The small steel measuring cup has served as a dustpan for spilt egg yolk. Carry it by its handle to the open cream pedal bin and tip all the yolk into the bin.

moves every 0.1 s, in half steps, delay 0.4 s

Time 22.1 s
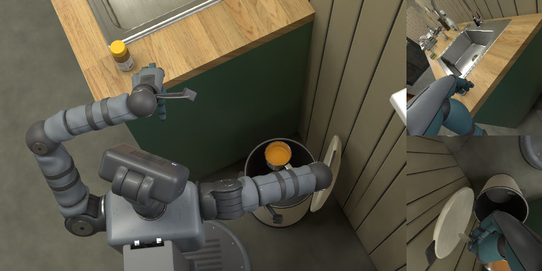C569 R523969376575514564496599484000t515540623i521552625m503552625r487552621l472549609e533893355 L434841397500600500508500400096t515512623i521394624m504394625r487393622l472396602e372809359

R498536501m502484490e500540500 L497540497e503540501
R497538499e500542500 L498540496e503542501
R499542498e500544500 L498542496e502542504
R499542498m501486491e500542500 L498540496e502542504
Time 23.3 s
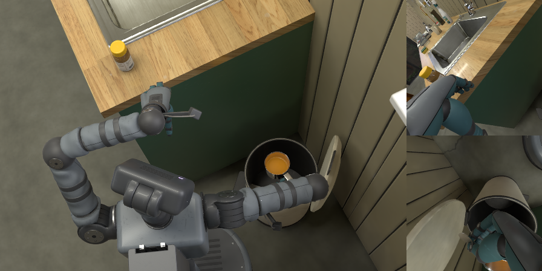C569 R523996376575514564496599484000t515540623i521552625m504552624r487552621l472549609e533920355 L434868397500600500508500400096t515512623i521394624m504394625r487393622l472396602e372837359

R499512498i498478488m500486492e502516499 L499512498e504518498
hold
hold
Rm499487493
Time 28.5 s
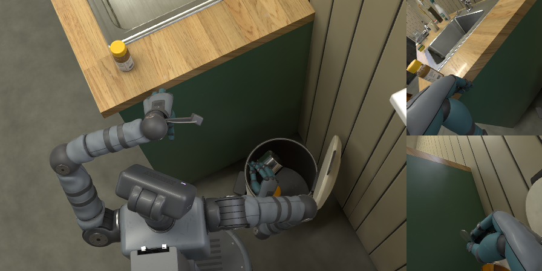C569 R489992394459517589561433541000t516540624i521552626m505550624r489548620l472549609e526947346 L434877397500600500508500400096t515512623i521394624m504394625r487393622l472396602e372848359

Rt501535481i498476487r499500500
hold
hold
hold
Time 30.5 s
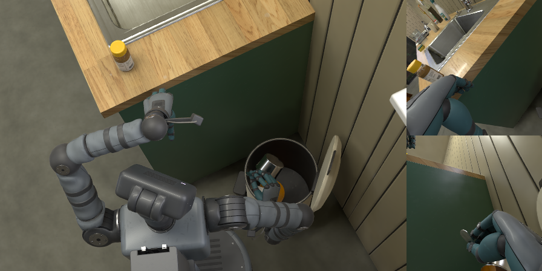C569 R489996388448513584547422541000t516540624i521553626m503549624r488546620l472549609e524951341 L434877397500600500508500400096t515512623i521394624m504394625r487393622l472396602e372848359

hold
hold
hold
hold
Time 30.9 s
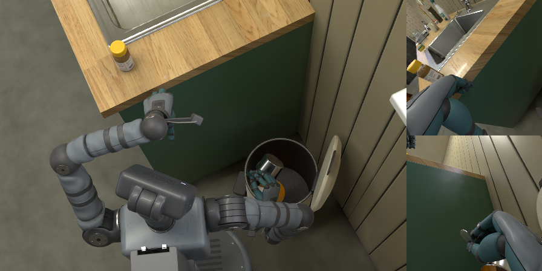C569 R489996388448513584547422541000t516540624i521553626m503549624r488546620l472549609e524951341 L434877397500600500508500400096t515512623i521394624m504394625r487393622l472396602e372848359

Rt499535481r501497499
hold
hold
hold
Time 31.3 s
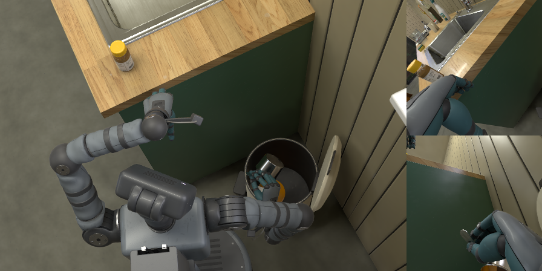C569 R489996388448513584547422541000t516540624i521553626m503549624r488546620l472549609e524951341 L434877397500600500508500400096t515512623i521394624m504394625r487393622l472396602e372848359

hold
hold
hold
hold
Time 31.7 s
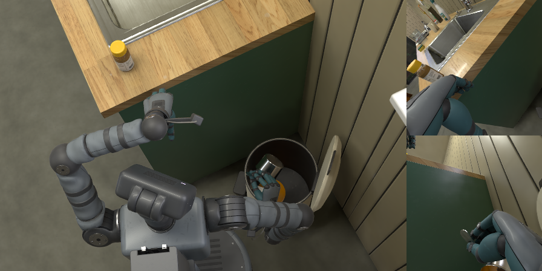C569 R489996388448513584547422541000t516540624i521553626m503549624r488545620l472549609e524951341 L434877397500600500508500400096t515512623i521394624m504394625r487393622l472396602e372848359

hold
hold
hold
hold
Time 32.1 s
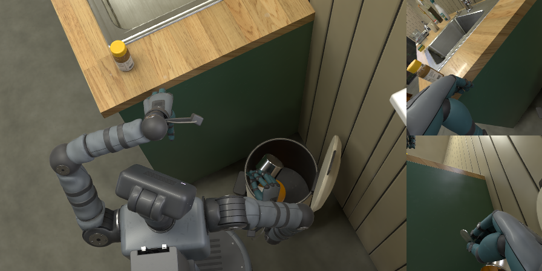C569 R489996388448513584547422541000t516540624i521553626m503549624r488545620l472549609e524951341 L434877397500600500508500400096t515512623i521394624m504394625r487393622l472396602e372848359

hold
Ri498475487m502488493
hold
hold
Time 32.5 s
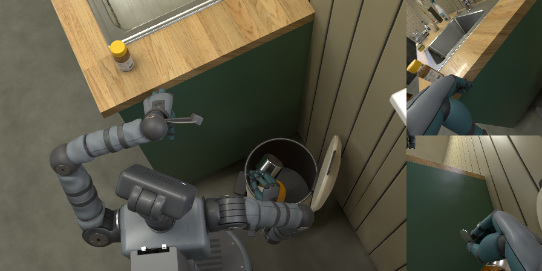C569 R489996388448513584547422541000t516540624i521553626m503549624r488545620l472549609e524951341 L434877397500600500508500400096t515512623i521394624m504394625r487393622l472396602e372848359

hold
hold
hold
hold
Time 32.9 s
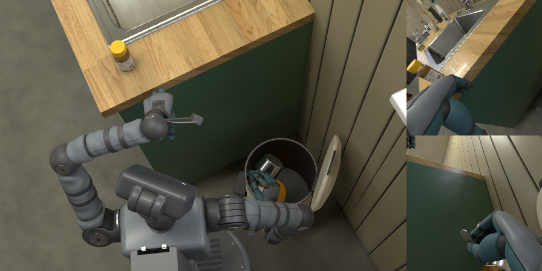C569 R489996388448513584547422541000t516540624i521553626m503549624r488545620l472549609e524951341 L434877397500600500508500400096t515512623i521394624m504394625r487393622l472396602e372848359

hold
Rt498534481i498475486r500497498
hold
hold
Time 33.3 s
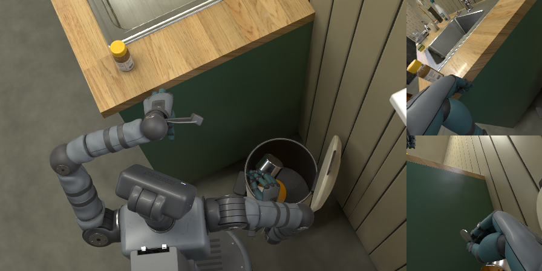C569 R489996388448513584547422541000t516540624i521553626m503549624r488545620l472549609e524951341 L434877397500600500508500400096t515512623i521394624m504394625r487393622l472396602e372848359

hold
hold
hold
hold
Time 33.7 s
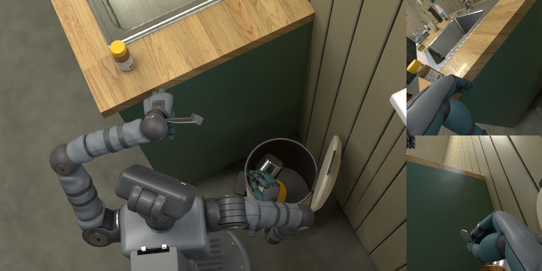C569 R489996388448513584547422541000t516540624i521552626m503549624r488545620l472549609e524951341 L434877397500600500508500400096t515512623i521394624m504394625r487393622l472396602e372848359

hold
hold
hold
hold
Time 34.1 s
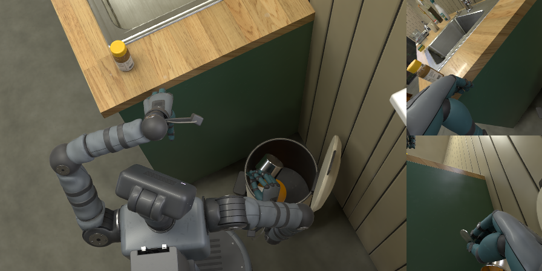C569 R489996388448513584547422541000t516540624i521552625m503549624r488545620l472549609e524951341 L434877397500600500508500400096t515512623i521394624m504394625r487393622l472396602e372848359

hold
hold
hold
hold
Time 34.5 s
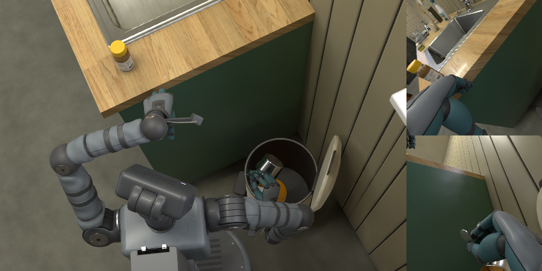C569 R489996388448513584547422541000t516540624i521552625m503549624r488545620l472549609e524951341 L434877397500600500508500400096t515512623i521394624m504394625r487393622l472396602e372848359

hold
hold
hold
hold
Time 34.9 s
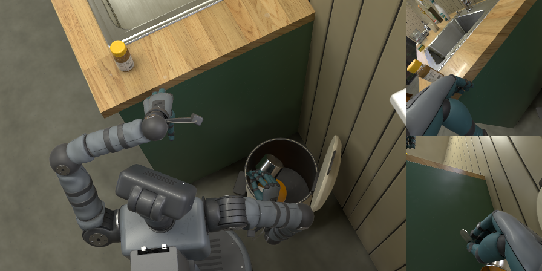C569 R489996388448513584547422541000t516540624i521552625m503549624r488545620l472549609e524951341 L434877397500600500508500400096t515512623i521394624m504394625r487393622l472396602e372848359

hold
hold
Rt497534481m502489493r501497498
hold
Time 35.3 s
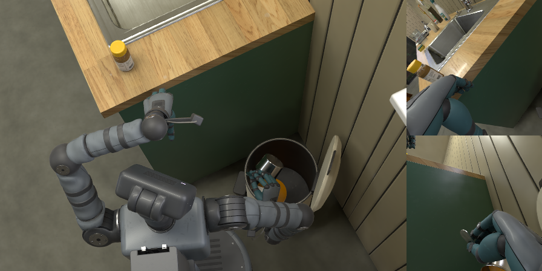C569 R489996388448513584547422541000t516540624i521552625m503549624r488545620l472549609e524951341 L434877397500600500508500400096t515512623i521394624m504394625r487393622l472396602e372848359

hold
hold
hold
hold
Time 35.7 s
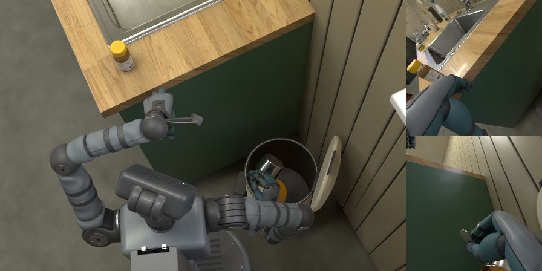C569 R489996388448513584547422541000t515540624i521552625m503549624r488545619l472549609e524951341 L434877397500600500508500400096t515512623i521394624m504394625r487393622l472396602e372848359

hold
hold
hold
hold
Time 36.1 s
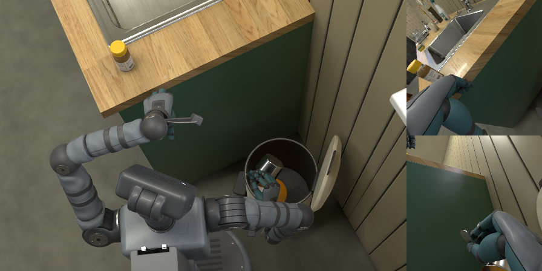C569 R489996388448513584547422541000t515540624i521552625m503548624r488545619l472549609e524951341 L434877397500600500508500400096t515512623i521394624m504394625r487393622l472396602e372848359

hold
hold
hold
hold
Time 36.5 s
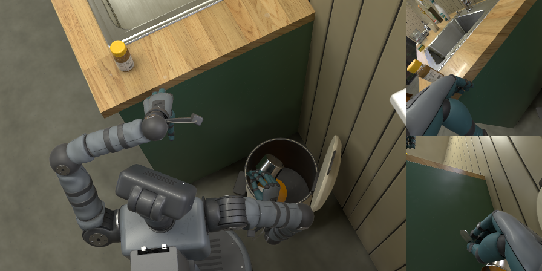C569 R489996388448513584547422541000t515540624i521552625m503548624r488545619l472549609e524951341 L434877397500600500508500400096t515512623i521394624m504394625r487393622l472396602e372848359

hold
hold
hold
hold
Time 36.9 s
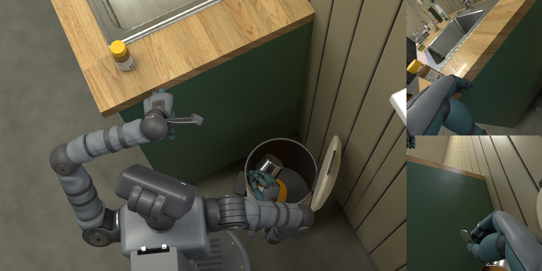C569 R489996388448513584547422541000t515540624i521552625m503548624r488545619l472549609e524951341 L434877397500600500508500400096t515512623i521394624m504394625r487393622l472396602e372848359

hold
hold
hold
hold
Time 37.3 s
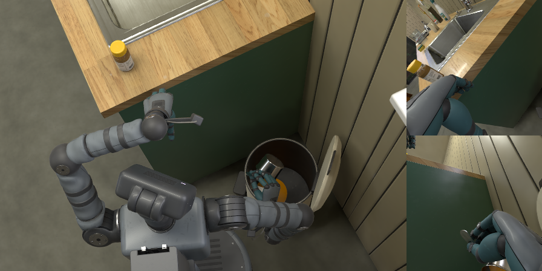C569 R489996388448513584547422541000t515540624i521552625m503548624r488545619l472549609e524951341 L434877397500600500508500400096t515512623i521394624m504394625r487393622l472396602e372848359

hold
hold
hold
hold
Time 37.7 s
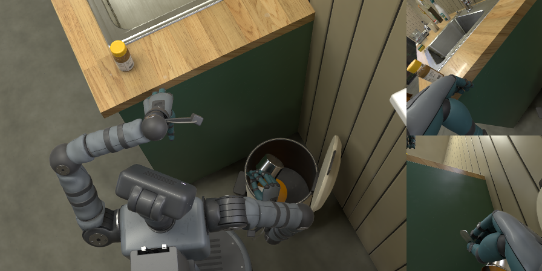C569 R489996388448513584547422541000t515540624i521552625m503548624r488545619l472549609e524951341 L434877397500600500508500400096t515512623i521394624m504394625r487393622l472396602e372848359

hold
R498490512494508507500
R499482522486518513500e514484487
R503478527483522516500e516480478
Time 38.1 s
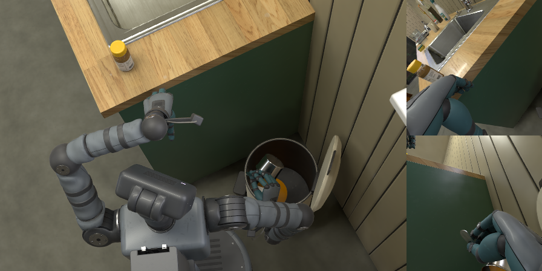C569 R489996388448513584547422541000t515540624i521552625m503548624r488545619l472549609e524951341 L434877397500600500508500400096t515512623i521394624m504394625r487393622l472396602e372848359

R506476528482524519500e515480485
R506474530485524520500
R510476528485524520500
R514478527485524522500
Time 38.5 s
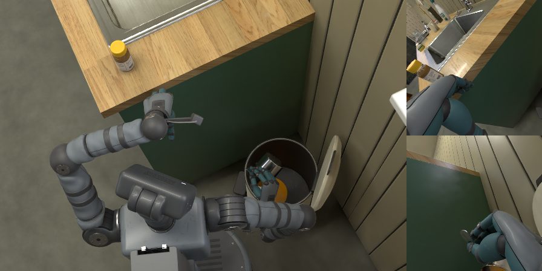C569 R489994392455516588556428542000t515540624i521552625m503549624r488545619l472549609e525950340 L434877397500600500508500400096t515512623i521394624m504394625r487393622l472396602e372848359

R516480526485524522500
R517482525488524523500
R518482523488524523500
R520484520491524524500
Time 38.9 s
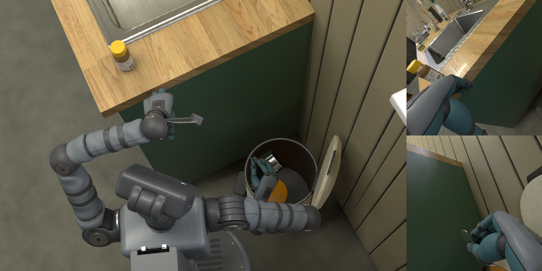C569 R492989399469522592574444538000t515540624i521552625m503549624r488545619l472549609e528946338 L434877397500600500508500400096t515512623i521394624m504394625r487393622l472396602e372848359

R523486518491524524500
R527486517491524526500
R526488515493524525500
R526490510493524525500
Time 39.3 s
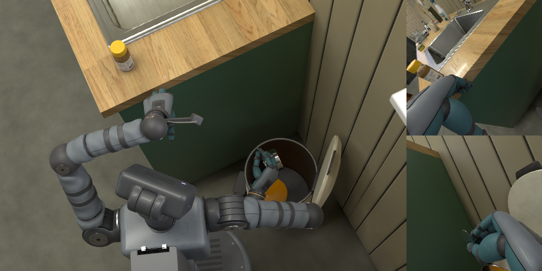C569 R496986404480526594587460529000t515540624i521552625m503549624r488545619l472549609e530943339 L434877397500600500508500400096t515512623i521394624m504394625r487393622l472396602e372848359

R529492507496524526500
R531494506496524526500
R530494504496524526500
R529496501500524526500
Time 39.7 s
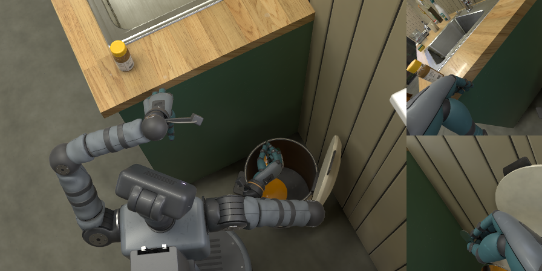C569 R502983408492530595597480514000t515540624i521552625m503549624r488546619l472549609e531941340 L434877397500600500508500400096t515512623i521394624m504394625r487393622l472396602e372848359

R529498496500524526500
R530500494500524526500
R529500492503524527500
R528504488505524526500
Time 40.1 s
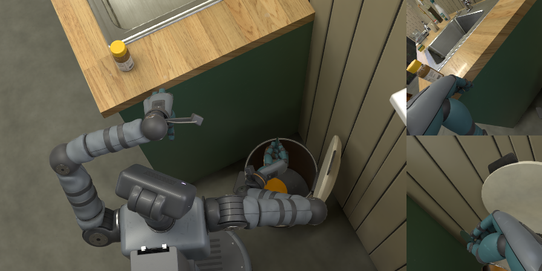C569 R509982410504533594600500496000t515540624i521552625m503549624r488546620l472549609e532938341 L434877397500600500508500400096t515512623i521394624m504394625r487393622l472396602e372848359

R527504486505524526500
R525506483505524526500
R526508480507524525500
R524508479508524525500
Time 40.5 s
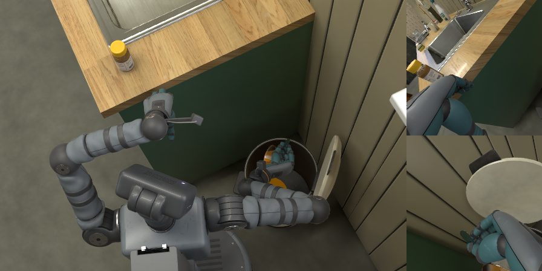C569 R517983409514534593595521478000t515540624i521552625m503549624r487546620l472549609e534935342 L434877397500600500508500400096t515512623i521394624m504394625r487393622l472396602e372848359

R522510475510524524500
R519512472511524526500
R516512471511524526500t498535481i498475486m502489494
R512514473512524523500
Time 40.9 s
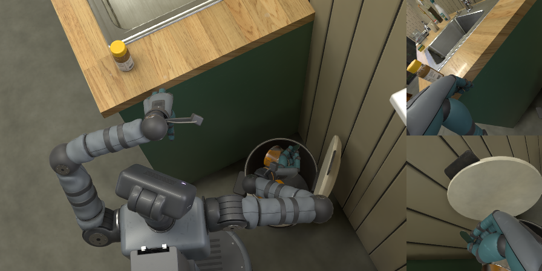C569 R524985405526533591581543461000t515540624i521552625m503549624r487546620l472549609e536930341 L434877397500600500508500400096t515512623i521394624m504394625r487393622l472396602e372848359

R510516472514524522500m501491495
R508516468516524521500i498476487m497496498r502494497
R504518468516522521500
R501520467518522521500m501491495
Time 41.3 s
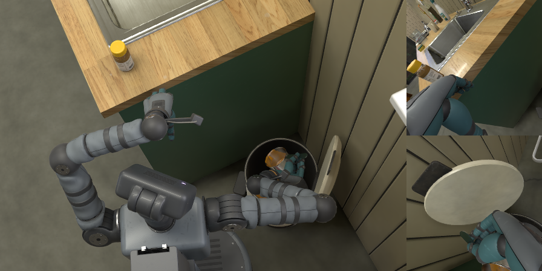C569 R528987399535532588566559453000t515539624i521552625m504549624r487547620l472549609e538925340 L434877397500600500508500400096t515512623i521394624m504394625r487393622l472396602e372848359

R499520468520524520500m501489494
R495520469520524520500
R491522469519524518500
R487524471521524517500t500535481m503487492r501492495
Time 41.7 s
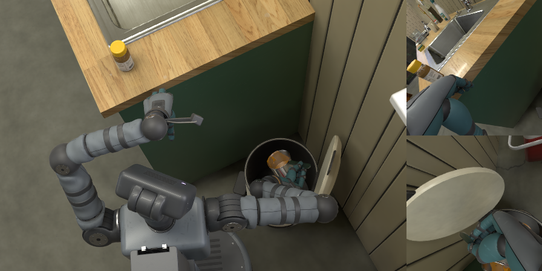C569 R530992392547528584543576451000t514539624i521551625m504551625r488548621l472549609e538923340 L434877397500600500508500400096t515512623i521394624m504394625r487393622l472396602e372848359

R485524471522524516500
R482522473522524516500
R480522474523524514500i498477487m501492495r503493497
R477524477523524514500m500493496
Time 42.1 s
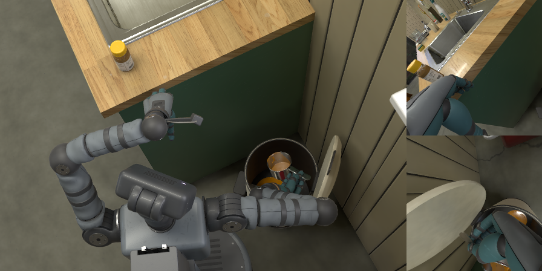C569 R530997385558524578522587457000t514539624i521551625m502550625r488548621l472549609e538924338 L434877397500600500508500400096t515512623i521394624m504394625r487393622l472396602e372848359

R477524482523522512500
R480520485519518509500i498478488m499493496r501491495
R484516487516514506500
R491508493510508502500m500491495
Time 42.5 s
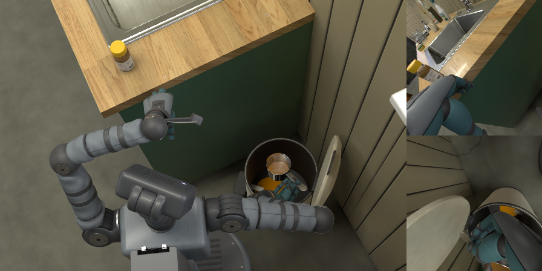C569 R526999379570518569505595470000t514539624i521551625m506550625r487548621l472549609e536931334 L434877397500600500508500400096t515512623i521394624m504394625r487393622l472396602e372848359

hold
R498498501501500502500
hold
hold
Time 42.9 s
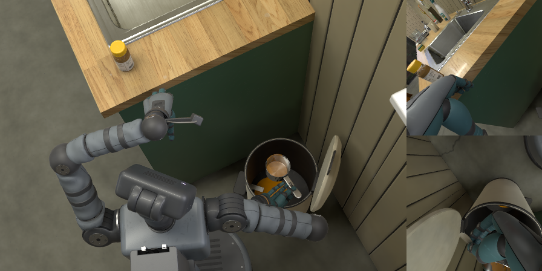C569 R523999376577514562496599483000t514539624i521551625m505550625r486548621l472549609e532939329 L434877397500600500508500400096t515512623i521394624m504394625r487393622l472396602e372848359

Rt500535481m500492496r504491495
R499498498 L499498498
R499492498 L499494498
R499484498e500486504 L497486499e501488502
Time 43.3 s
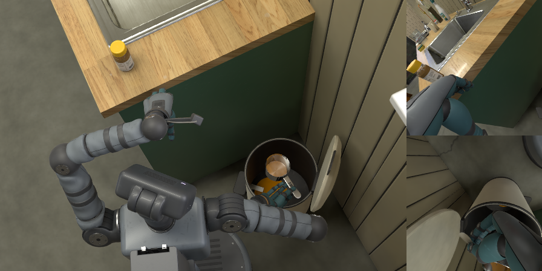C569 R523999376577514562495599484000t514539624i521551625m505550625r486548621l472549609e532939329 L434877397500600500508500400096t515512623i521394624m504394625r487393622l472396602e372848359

R499476498t501535481r500491494e499478503 L497476497e499476503
R499470498e498470501 L497468497e501466502
R499462498e498464501 L499462498e503462501
R498454501e501458502 L499454498e503460501
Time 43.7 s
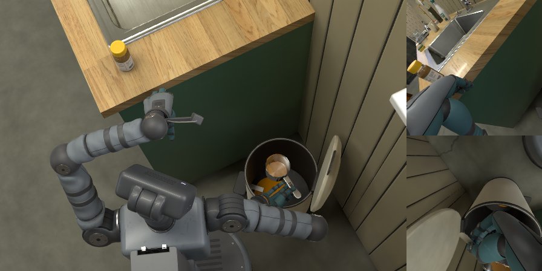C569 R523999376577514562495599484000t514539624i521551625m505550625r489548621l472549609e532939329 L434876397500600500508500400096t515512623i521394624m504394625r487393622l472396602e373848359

R500448500e503454503 L498450496e504458498
R499452498e502456504 L497454497e502460499
R499456498e501460502 L497458497e503460501
R498462501e498464501 L497462499e501462502
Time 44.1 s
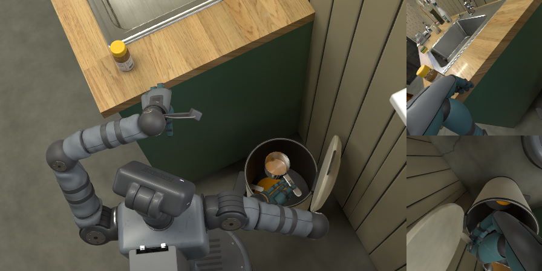C569 R523998376577514562495599484000t514539624i521551625m505550625r487548620l472549609e532932329 L434868397500600500508500400096t515512623i521394624m504394625r487393622l472396602e373841359

R499462498e498464501 L499462498e501462502
R499458498e500462500 L499460498e503460501
R499458498e500462500 L498460496e500460500
R499458498e499462503 L497460497e500460500
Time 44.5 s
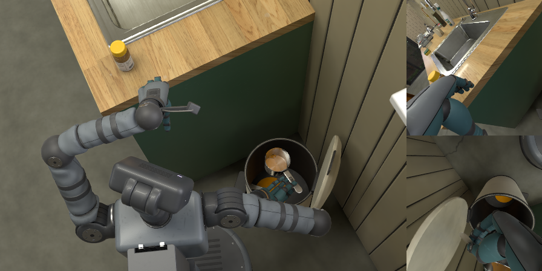C569 R523987376577514562495599484000t514539624i521551625m505550625r487548620l472549609e533922330 L434858397500600500508500400096t515512623i521394624m504394625r487393622l472396602e373832359

R497460499e498462501 L497460497e501462502
R497462499e498464501 L497462499e501462502
R499462498e498464501 L499464498e501462502
R499458498e501460502 L498460496e503460501
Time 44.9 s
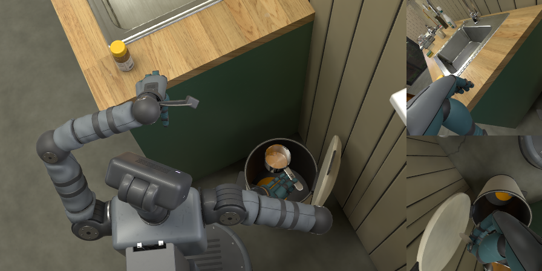C569 R523979376577514562495599484000t514539624i521551625m505550625r486548620l472549609e533913330 L434849397500600500508500400096t515512623i521394624m504394625r487393622l472396602e373823359

R499460498e500460500 L498460496e501460502
R500458500e500460500 L497458497e500460500
R499460498e500462500 L497460497e500460500
R499458498e499462503 L497460497e503460501
